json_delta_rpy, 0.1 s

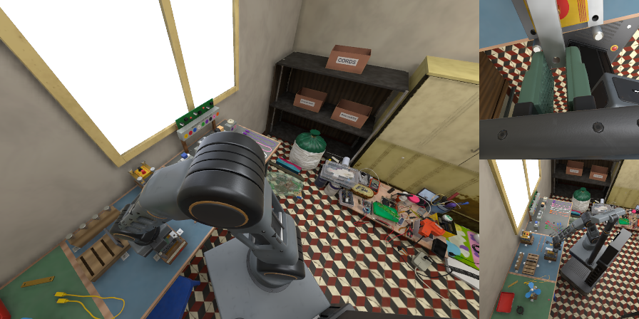R 257 314 175, 1 0 -100, 46 -89 1, 16. Base. Camera 12 134 763, 61 -27 -75, -41 -91 0

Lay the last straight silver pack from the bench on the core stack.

{"arm": {"position": {"x": -3.4, "y": 4.5, "z": -6.4}, "rotation": {"roll": -0.2, "pitch": 0.0, "yaw": 0.4}, "grip": 0.11}}
